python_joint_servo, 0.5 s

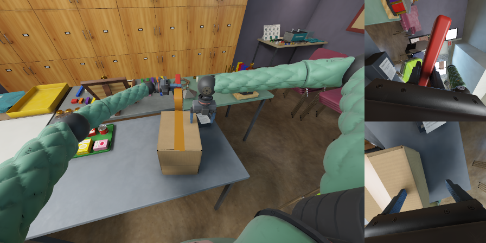R joints 102 62 -113 124 87 -75 -103, 632 -298 244, 1 3 -100, -27 -96 -3, 100. L joints 74 5 -87 49 -8 62 145, 926 -265 295, -27 -96 0, -40 11 91, 23. Torso joints 747. Base. Camera 144 -32 751, 69 -22 -69, -31 -95 0
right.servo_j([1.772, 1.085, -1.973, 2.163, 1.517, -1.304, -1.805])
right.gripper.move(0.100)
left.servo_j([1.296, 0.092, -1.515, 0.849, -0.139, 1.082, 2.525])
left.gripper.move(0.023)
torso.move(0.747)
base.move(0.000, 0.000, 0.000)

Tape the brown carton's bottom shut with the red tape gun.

right.servo_j([1.770, 1.075, -1.982, 2.160, 1.503, -1.319, -1.792])
right.gripper.move(0.099)
left.servo_j([1.301, 0.216, -1.454, 1.129, -0.220, 0.942, 2.281])
left.gripper.move(0.000)
